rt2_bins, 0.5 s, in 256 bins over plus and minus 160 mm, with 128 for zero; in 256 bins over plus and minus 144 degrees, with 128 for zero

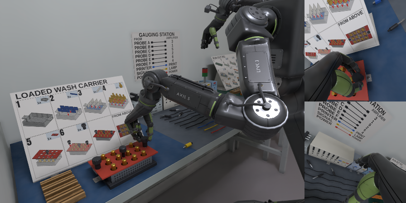R 424 51 363, 0 0 -100, 100 0 0, 96, tips 15 -12 123, 21 106 124, 4 106 125, -13 107 122, -28 104 102. L 145 553 77, -14 -11 -98, -79 -59 18, 21, tips 16 -28 124, 24 -64 125, 6 -64 126, -10 -40 59, -21 -40 54. Base. Camera -444 750 394, 89 -36 -29, -39 -92 -6

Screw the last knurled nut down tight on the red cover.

0 128 128 128 128 128 128 0 128 128 128 128 128 128 128 128 128 128 128 128 128 128 128 128 128 128 128 128 75 239 128 128 128 128 128 128 128 128 128 128 127 126 127 127 126 128 128 128
